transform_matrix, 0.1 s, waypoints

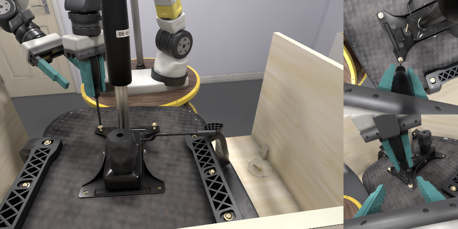R 434 -174 369, 47 68 -57, 82 -57 0, 74. L 496 -114 357, 5 -6 -100, 79 -61 8, 27. Camera 1071 21 645, -82 10 -56, 13 99 -2
right matrix: 0.325 0.821 0.469 0.434 0.467 -0.570 0.676 -0.174 0.823 -0.001 -0.569 0.369; gripper: 0.074
left matrix: 0.614 0.788 0.054 0.496 0.790 -0.611 -0.060 -0.114 -0.014 0.080 -0.997 0.357; gripper: 0.027

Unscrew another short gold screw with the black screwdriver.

right matrix: 0.327 0.825 0.461 0.434 0.467 -0.565 0.679 -0.173 0.821 -0.007 -0.571 0.369
left matrix: 0.274 0.960 0.058 0.496 0.961 -0.271 -0.058 -0.115 -0.040 0.072 -0.997 0.355; gripper: 0.000
